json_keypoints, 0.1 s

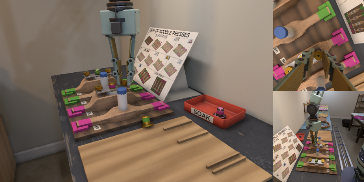R 650 -34 100, 0 0 -100, 79 -62 0, 25. Camera 398 -697 329, 38 85 -37, 90 -42 -3
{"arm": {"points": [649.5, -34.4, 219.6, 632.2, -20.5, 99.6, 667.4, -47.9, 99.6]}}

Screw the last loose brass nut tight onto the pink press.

{"arm": {"points": [649.4, -34.3, 219.7, 639.9, -19.1, 99.7, 659.5, -49.3, 99.7]}}
